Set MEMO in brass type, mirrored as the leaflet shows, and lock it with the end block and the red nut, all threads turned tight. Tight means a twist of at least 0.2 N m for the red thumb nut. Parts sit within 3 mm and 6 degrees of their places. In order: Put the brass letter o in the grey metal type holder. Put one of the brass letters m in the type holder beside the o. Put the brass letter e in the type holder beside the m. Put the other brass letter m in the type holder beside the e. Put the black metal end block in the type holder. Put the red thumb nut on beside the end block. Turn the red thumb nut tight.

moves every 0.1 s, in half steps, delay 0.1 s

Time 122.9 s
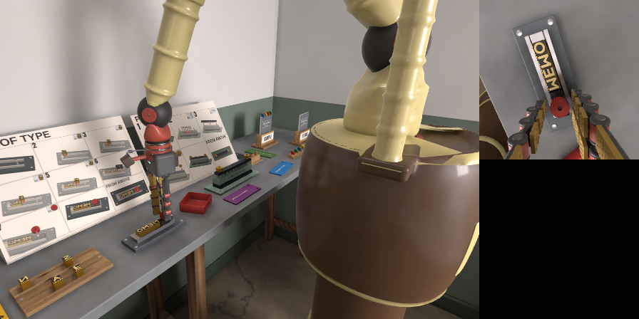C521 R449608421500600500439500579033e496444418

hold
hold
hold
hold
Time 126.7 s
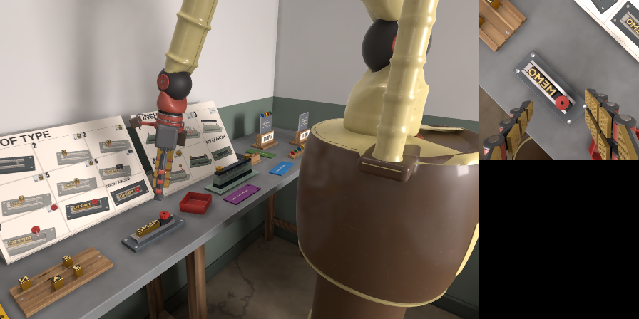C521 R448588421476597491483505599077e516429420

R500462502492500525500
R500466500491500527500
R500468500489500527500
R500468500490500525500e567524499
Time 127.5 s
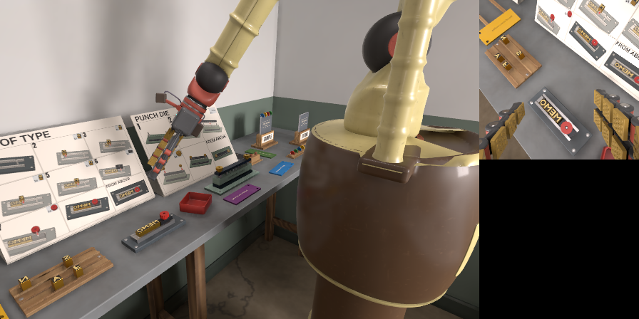C521 R446574421442579479480511597090e551439418

R498458500486500534500
R496460501486500532500
R498466502489500529500
R500474502492500521500
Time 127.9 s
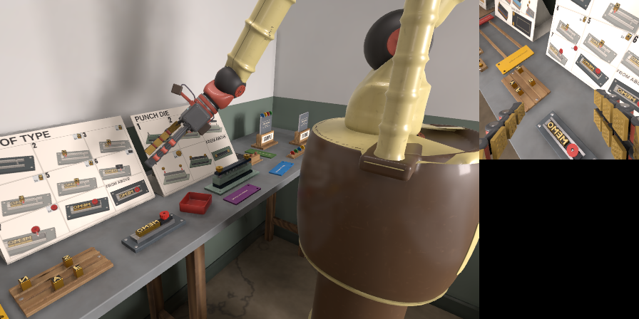C521 R445566421425561473477514596090e554438420

R502488498
R504494499
R504496499500500500500
hold
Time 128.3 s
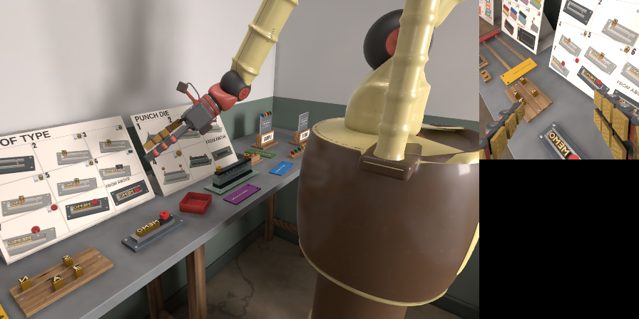C521 R445564421423557472476515596090e554438420

hold
hold
hold
hold
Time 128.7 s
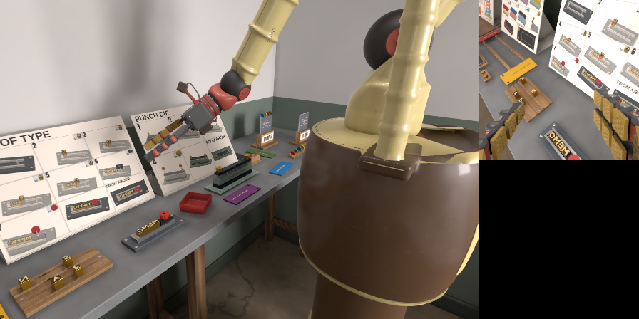C521 R445565421423557472476515596090e554438420

hold
hold
hold
hold
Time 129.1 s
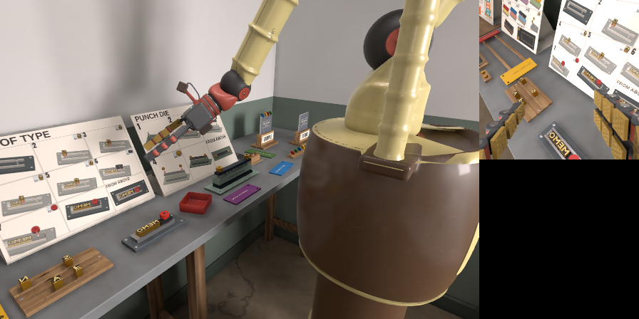C521 R445565421423558472476515596090e554438420

done
